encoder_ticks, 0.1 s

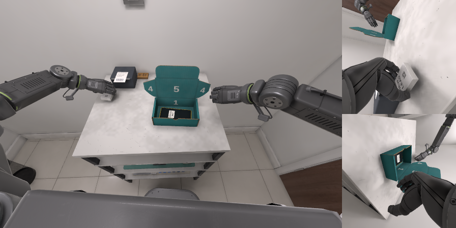R joints 71 71 -75 128 68 -45 -46, 494 -188 976, 70 -11 -70, -1 99 -17, 50, tips 13 8 104, 18 70 105, 3 71 105, -10 71 102, -23 72 92. L joints 80 63 -97 68 142 -53 -122, 588 366 883, 50 -7 -86, 5 100 -5, 48, tips 12 -8 105, 18 -69 106, 3 -69 105, -10 -64 102, -23 -66 92. Torso joints 695. Base. Camera 127 5 1356, 59 3 -81, 6 -100 0
2858,2852,1195,3510,2817,1535,1520,50,13,8,104,18,70,105,3,71,105,-10,71,102,-23,72,92,2958,2764,941,2823,3667,1444,663,48,12,-8,105,18,-69,106,3,-69,105,-10,-64,102,-23,-66,92,695,0,0,2048

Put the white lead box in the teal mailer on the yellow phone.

2858,2852,1195,3510,2817,1535,1520,50,13,8,104,18,70,105,3,71,105,-10,71,102,-23,73,92,3026,2813,943,2920,3608,1438,768,33,13,-14,105,18,-65,106,3,-67,105,-10,-65,102,-23,-65,92,695,0,0,2048
